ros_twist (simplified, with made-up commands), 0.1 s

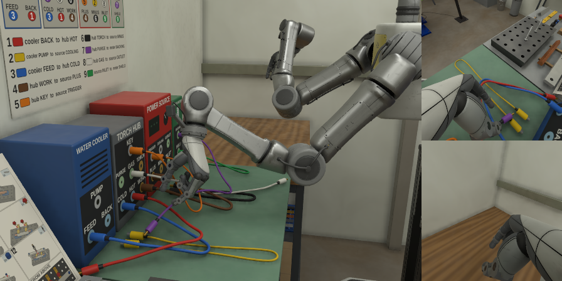R 505 -442 293, 37 21 -91, 43 -90 -3, 18, tips 15 27 134, 16 75 136, 7 47 80, -11 43 71. L 642 531 116, 60 20 -77, 77 -38 50, 17, tips 15 -28 134, 16 -75 135, 7 -47 81, -11 -43 72. Base. Camera 330 1410 507, 22 -94 -27, -97 -23 0

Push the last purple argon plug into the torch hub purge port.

right_twist: {linear: {x: 0.000, y: 0.000, z: 0.000}, angular: {x: 0.00, y: 0.00, z: 0.00}}
right_gripper: {position: 0.018}
right_thumb: {thumb_x: 0.000, thumb_y: 0.000, thumb_z: 0.000}
right_index: {index_x: 0.000, index_y: 0.000, index_z: 0.000}
right_middle: {middle_x: 0.000, middle_y: 0.000, middle_z: 0.000}
right_ring: {ring_x: 0.000, ring_y: 0.000, ring_z: 0.000}
left_twist: {linear: {x: -0.036, y: 0.009, z: -0.022}, angular: {x: -0.22, y: -0.07, z: 0.45}}
left_gripper: {position: 0.017}
left_thumb: {thumb_x: 0.000, thumb_y: 0.000, thumb_z: 0.000}
left_index: {index_x: 0.000, index_y: 0.000, index_z: 0.000}
left_middle: {middle_x: 0.000, middle_y: 0.000, middle_z: 0.000}
left_ring: {ring_x: 0.000, ring_y: 0.000, ring_z: 0.000}
cmd_vel: {linear: {x: 0.000, y: 0.000}, angular: {z: 0.00}}
